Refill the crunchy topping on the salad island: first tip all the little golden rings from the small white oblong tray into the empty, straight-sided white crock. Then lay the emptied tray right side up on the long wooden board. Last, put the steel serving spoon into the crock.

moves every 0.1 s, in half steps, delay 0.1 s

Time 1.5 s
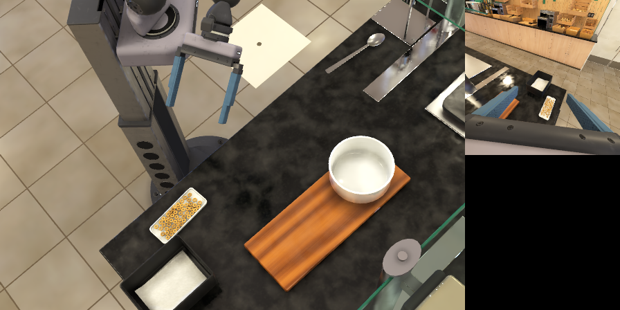C563 R439802424466557425410503543128e409721512

hold
R497508496499506494500
R491518491498518484500
R483534482496534470500
R476550477493550454500
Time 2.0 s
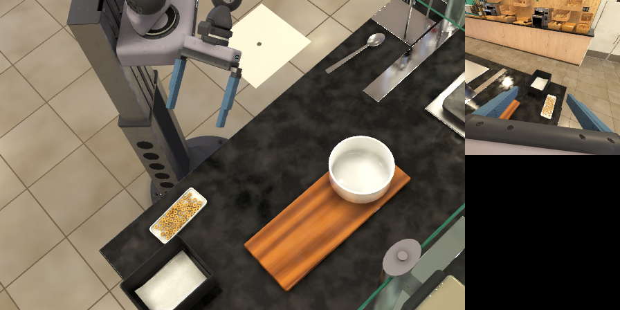C563 R438805422464559428415511551128e410721511

R472562472492558447500
R467566470490562447500
R468566472488564447500
R472566472486566447493
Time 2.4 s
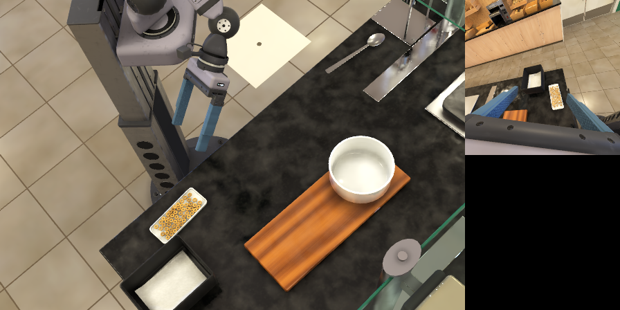C563 R432819417459569441455541579128e417723504

R472564472485568450500
R470564472483568454484
R470566472483568454500
R472566472481570454491
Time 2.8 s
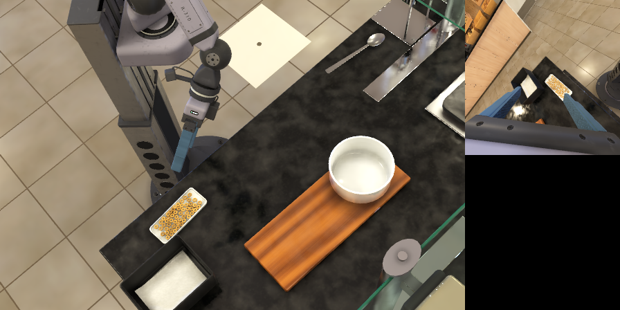C563 R425833411459578453516557581112e422726493

R472566472482570456500
R472566472482572458491
R472564472482572460500
R472564472480572462495
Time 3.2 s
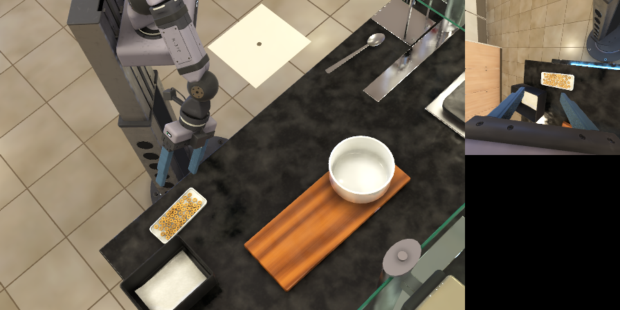C563 R419848405462585464571552548094e423731481

R472566474480572462500
R472566474480572462500
R472566474481574464500
R474566475481576466500
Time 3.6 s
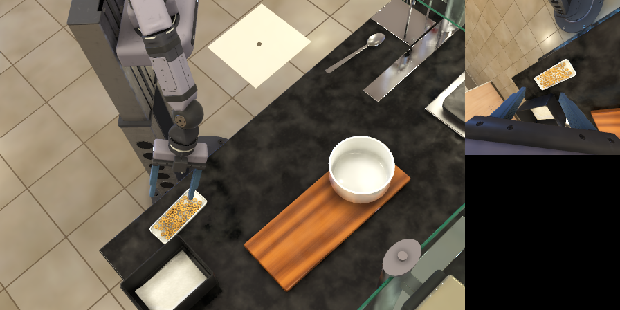C563 R413862399468590470595532494089e421738469

R476566475481574468500
R476568477481572468500
R479562483484560474500
R486552490489538483500
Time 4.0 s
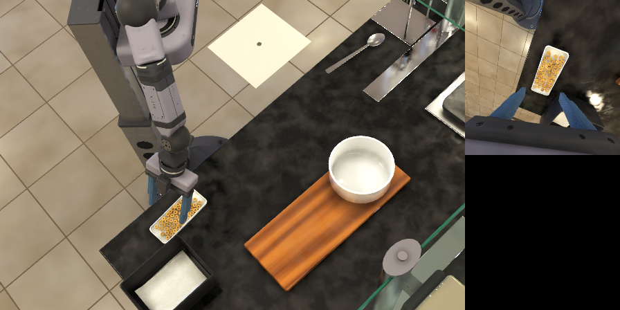C563 R407877394474593474580506441089e418748458

R495534495495520493500
hold
hold
R500500500
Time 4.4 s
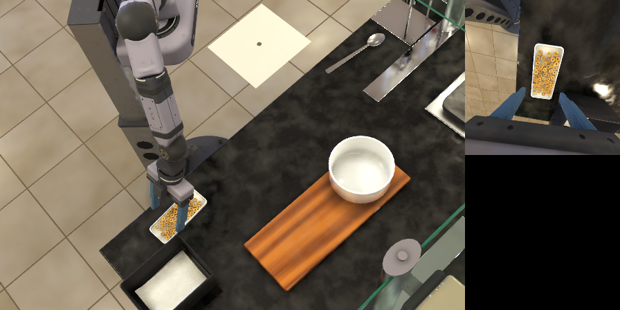C563 R406883393475594475572500430089e417753454

hold
R500512500
R500530500
R500542498
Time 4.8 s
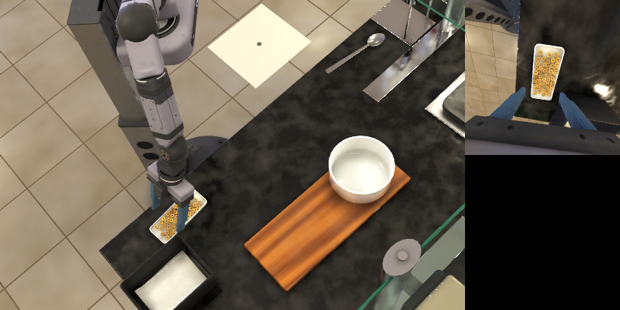C563 R406885393475593475572500431089e417753453

R500544498
R500534500
R500520500
R502510500
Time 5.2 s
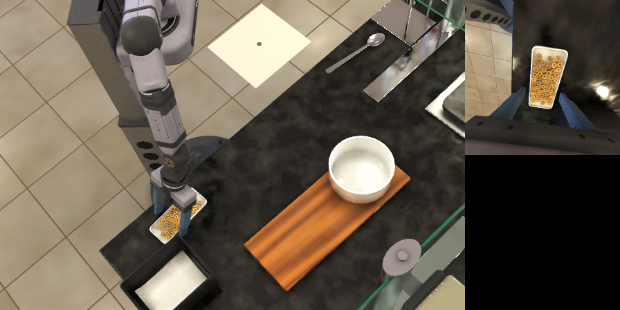C563 R406893393475594475572501431089e417760449

hold
hold
R500502500500500498460
R500502500500500498460
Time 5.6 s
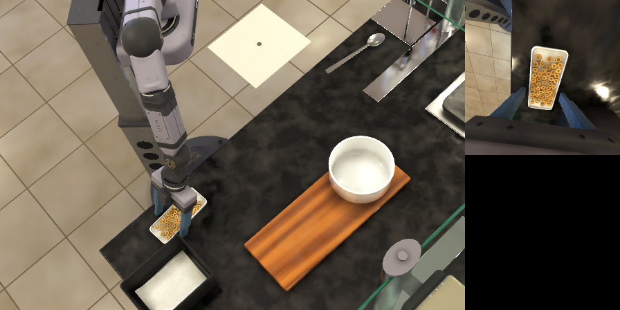C563 R406893393475593475572501431084e418761449

R502502498500500498460
R500502500500500500490
R500500500500500500490
R500490500500500500490
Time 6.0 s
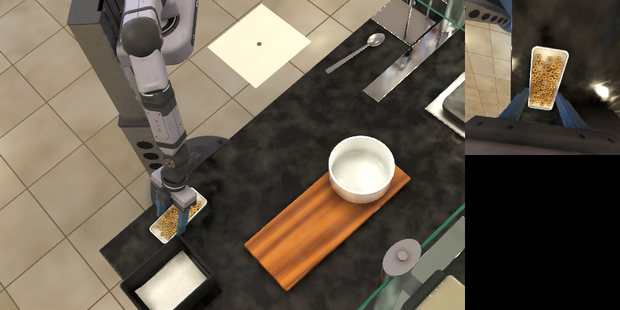C563 R406893393475593475572500431069e417760449

R502474500
R506446501
R510426503
R517428506
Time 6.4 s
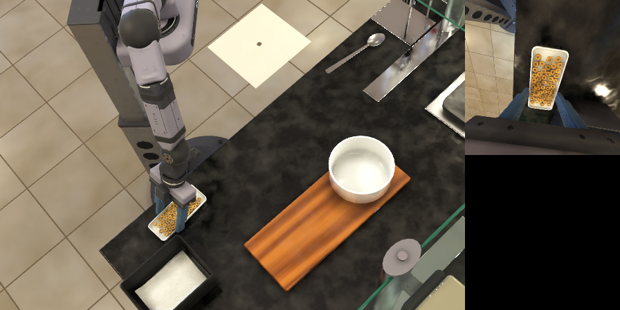C563 R407885393475593474572500431069e417756452

R519446505
R512474502
hold
hold
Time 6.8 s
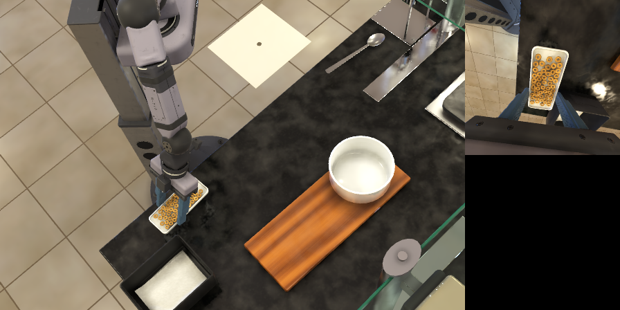C563 R410876394475593475572500431069e418748457

hold
R509494507
R522490513500498498500
R543484516502494500500
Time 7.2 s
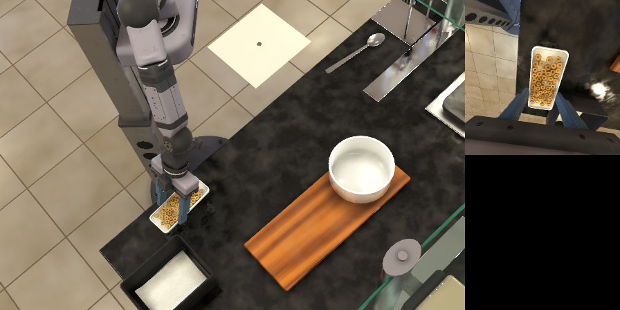C563 R411876395475593474572500431069e419748458

R561480519502492500500
R582478522500488500500
R598478520500482500500
R609480514500478500500
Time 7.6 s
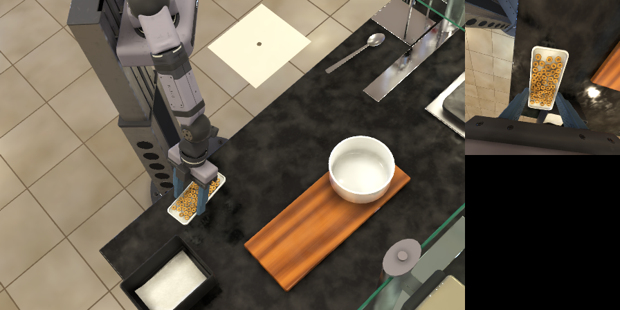C563 R426871399477593473577500437069e424745462

R612482508500476498500
R614484504500474498500
R611486502500474500500
R611486502498474500500
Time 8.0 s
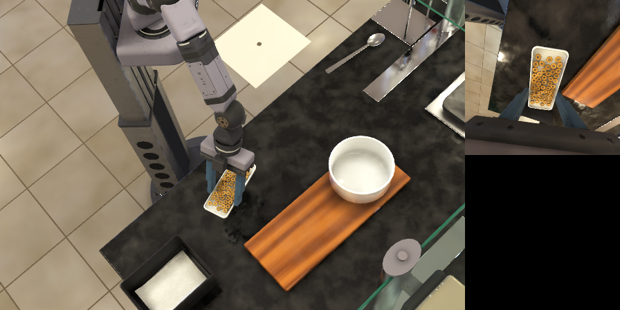C563 R450867400483593469588500452069e434745467

R613486502498472500500
R613486500496472501500
R613486500494472501500
R613484500492470499500
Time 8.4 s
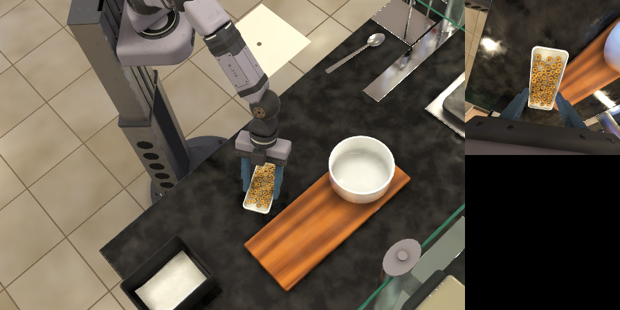C563 R475865400488592464596501471069e443749470

R613484500492470499500
R613484500492470499500
R613484502490470499500
R613484502488470500500
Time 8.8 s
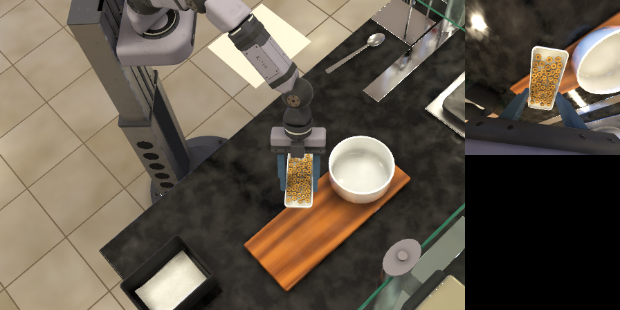C563 R499861400497590457600500493069e452754472

R616484503488470498500
R614484504487470496500
R610486504485472496500
R596488504487474496500
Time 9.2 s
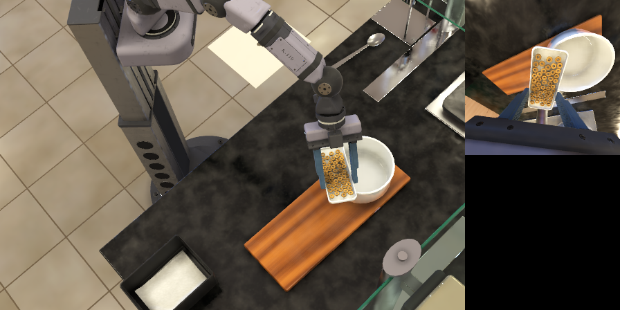C563 R524858400508586449599500515069e461762475

R578490505489478496500
R555492504492484497500
R537496503496490499500
R516498502498496498500
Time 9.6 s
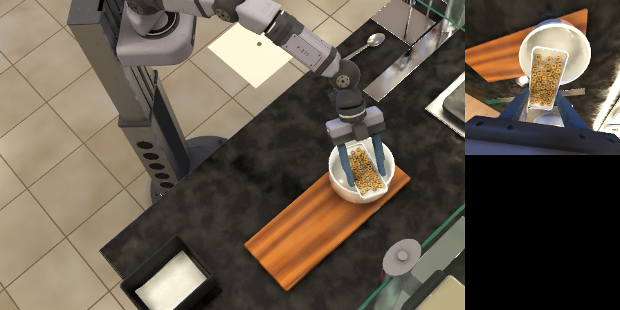C563 R539857401517582445596500529069e466770477

R504498499
R500498500
hold
hold
